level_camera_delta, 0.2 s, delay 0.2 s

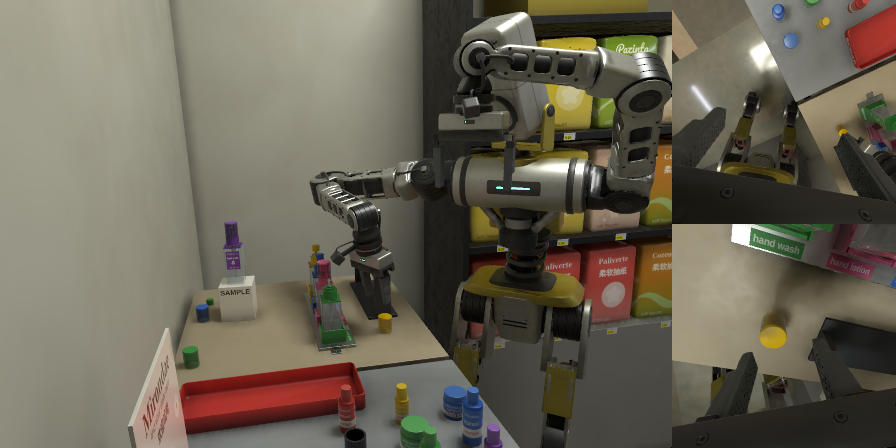R 80 479 1167, 15 98 11, -60 0 80, 56. L 236 159 891, 0 100 0, -86 0 51, 110. Base. Camera 1395, -1 24 97, 100 5 0

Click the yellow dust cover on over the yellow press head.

R509527489501495498500 L500500500 B500500500
